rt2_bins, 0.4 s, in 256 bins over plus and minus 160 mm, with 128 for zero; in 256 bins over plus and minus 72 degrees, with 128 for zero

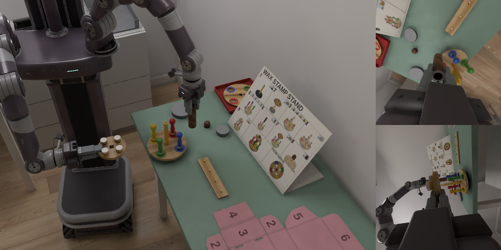R 449 164 168, -13 99 0, -1 0 -100, 11. L 311 513 208, 1 1 -100, 63 -78 0, 29. Base. Camera 1444 370 1279, -70 8 -71, 11 99 0

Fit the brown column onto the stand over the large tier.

0 128 128 128 128 128 128 255 136 74 172 128 128 128 204 128 128 128
